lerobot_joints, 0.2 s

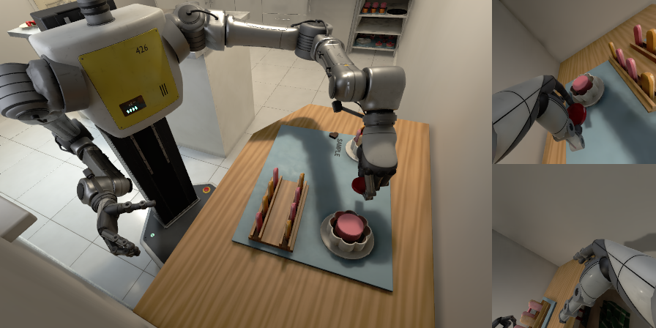R joints -49 0 -16 135 -42 2 130, 357 -224 906, 81 59 4, 59 -81 -6, 104, tips 9 -10 133, 25 112 135, 7 113 135, -11 113 131. L joints 62 55 -55 96 82 -56 -6, 722 191 932, 4 0 -100, -58 82 -3, 30, tips 14 -19 123, 16 -82 125, 7 -48 72, -11 -45 63. Torso joints 680. Base. Camera 796 -245 1420, -52 46 -72, 73 67 -9
{"right_j1.pos": -49.3, "right_j2.pos": -0.4, "right_j3.pos": -16.1, "right_j4.pos": 135.0, "right_j5.pos": -42.3, "right_j6.pos": 1.7, "right_j7.pos": 129.8, "right_grip.pos": 100, "right_thumb_x.pos": 8.8, "right_thumb_y.pos": -10.0, "right_thumb_z.pos": 133.1, "right_index_x.pos": 24.9, "right_index_y.pos": 112.2, "right_index_z.pos": 134.9, "right_middle_x.pos": 6.5, "right_middle_y.pos": 112.7, "right_middle_z.pos": 135.3, "right_ring_x.pos": -11.4, "right_ring_y.pos": 113.1, "right_ring_z.pos": 131.3, "left_j1.pos": 61.9, "left_j2.pos": 55.1, "left_j3.pos": -55.2, "left_j4.pos": 96.1, "left_j5.pos": 81.8, "left_j6.pos": -55.9, "left_j7.pos": -5.5, "left_grip.pos": 28, "left_thumb_x.pos": 14.4, "left_thumb_y.pos": -19.0, "left_thumb_z.pos": 123.2, "left_index_x.pos": 16.4, "left_index_y.pos": -81.5, "left_index_z.pos": 125.1, "left_middle_x.pos": 6.8, "left_middle_y.pos": -48.0, "left_middle_z.pos": 71.5, "left_ring_x.pos": -10.6, "left_ring_y.pos": -45.0, "left_ring_z.pos": 63.2, "t1.pos": 679.9, "forward.pos": 0.0, "left.pos": 0.0, "turn_left.pos": 0.0}

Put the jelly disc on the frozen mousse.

{"right_j1.pos": -49.3, "right_j2.pos": -0.3, "right_j3.pos": -16.1, "right_j4.pos": 135.0, "right_j5.pos": -42.3, "right_j6.pos": 1.6, "right_j7.pos": 129.8, "right_grip.pos": 100, "right_thumb_x.pos": 8.8, "right_thumb_y.pos": -9.9, "right_thumb_z.pos": 133.1, "right_index_x.pos": 24.9, "right_index_y.pos": 112.2, "right_index_z.pos": 134.9, "right_middle_x.pos": 6.5, "right_middle_y.pos": 112.7, "right_middle_z.pos": 135.4, "right_ring_x.pos": -11.4, "right_ring_y.pos": 113.1, "right_ring_z.pos": 131.4, "left_j1.pos": 65.8, "left_j2.pos": 50.5, "left_j3.pos": -55.3, "left_j4.pos": 92.3, "left_j5.pos": 85.0, "left_j6.pos": -58.9, "left_j7.pos": -9.6, "left_grip.pos": 26, "left_thumb_x.pos": 13.4, "left_thumb_y.pos": -21.4, "left_thumb_z.pos": 123.0, "left_index_x.pos": 16.7, "left_index_y.pos": -79.6, "left_index_z.pos": 124.7, "left_middle_x.pos": 6.8, "left_middle_y.pos": -48.2, "left_middle_z.pos": 71.6, "left_ring_x.pos": -10.6, "left_ring_y.pos": -45.3, "left_ring_z.pos": 63.6, "t1.pos": 679.8, "forward.pos": 0.0, "left.pos": 0.0, "turn_left.pos": 0.0}
